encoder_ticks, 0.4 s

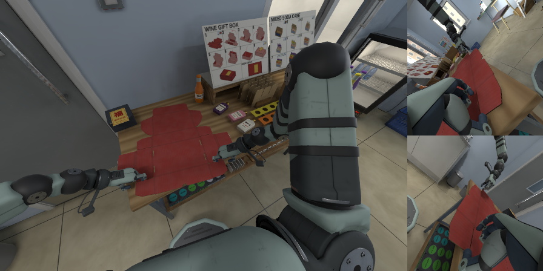R joints 132 11 -26 126 -58 -12 -95, 371 -181 822, 4 14 -99, 21 97 14, 28, tips 13 11 90, 13 68 91, 5 37 63, -9 34 55. L joints 128 67 32 126 23 -18 -111, 377 183 822, 3 -14 -99, -20 97 -14, 28, tips 13 -11 90, 13 -67 91, 5 -37 63, -8 -33 55. Torso joints 642. Base. Camera 126 -21 1369, 59 -17 -79, -28 -96 0
3548,2177,1752,3482,1393,1907,969,28,13,11,90,13,68,91,5,37,63,-9,34,55,3507,2816,2413,3482,2308,1848,784,28,13,-11,90,13,-67,91,5,-37,63,-8,-33,55,642,0,0,2048

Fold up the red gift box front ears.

3523,2182,1762,3476,1396,1924,958,28,13,12,91,13,68,91,5,37,63,-9,34,55,3485,2812,2406,3473,2290,1855,768,28,13,-11,90,13,-67,91,5,-37,63,-8,-33,55,642,0,0,2048
